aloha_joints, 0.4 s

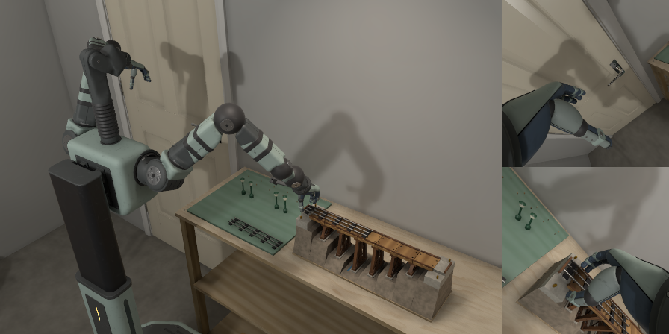R joints 156 36 -52 104 -30 -9 -44, 405 -535 1056, 1 2 -100, 100 -8 1, 50, tips 13 8 104, 20 70 105, 5 70 105, -9 34 56. L joints 161 -13 -54 100 -58 -28 6, 483 327 1309, 0 0 -100, -100 0 0, 81, tips 13 10 103, 18 -89 104, 3 -89 105, -11 -90 102. Torso joints 825. Base. Camera -820 -1270 2092, 67 53 -52, 59 -80 -6
[2.812, -0.235, -0.936, 1.742, -1.005, -0.490, 0.110, 1.00, 0.013, 0.010, 0.103, 0.018, -0.089, 0.104, 0.003, -0.089, 0.105, -0.011, -0.090, 0.102, 2.720, 0.637, -0.902, 1.814, -0.531, -0.161, -0.764, 0.62, 0.013, 0.008, 0.104, 0.020, 0.070, 0.105, 0.005, 0.070, 0.105, -0.009, 0.034, 0.056, 0.825, 0.000, 0.000, 0.000]

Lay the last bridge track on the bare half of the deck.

[2.814, -0.237, -0.935, 1.741, -1.005, -0.492, 0.112, 1.00, 0.013, 0.010, 0.103, 0.018, -0.089, 0.104, 0.003, -0.089, 0.105, -0.011, -0.090, 0.102, 2.655, 0.505, -0.830, 2.158, -0.539, 0.147, -0.791, 0.61, 0.013, 0.009, 0.104, 0.020, 0.070, 0.105, 0.005, 0.071, 0.105, -0.009, 0.034, 0.055, 0.824, 0.000, 0.000, 0.000]
